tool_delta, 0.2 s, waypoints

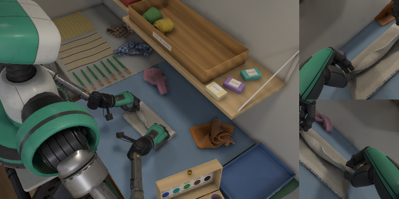R 47 1053 723, 24 90 36, 51 -43 74, 0, tips 16 43 123, 22 57 125, 4 56 125, -13 51 121, -28 54 109. L -61 1059 878, 38 91 17, -82 42 -39, 0, tips 16 -43 123, 21 -59 126, 4 -57 125, -12 -52 122, -28 -54 109. Base. Camera 1092, 1 75 67, 100 -1 0

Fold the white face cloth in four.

R501499500t501512495i498491497m500497499r500501500l500500500 L500504499499500500499t501488495i499510497m500503499r500500500l500499500 B500500500
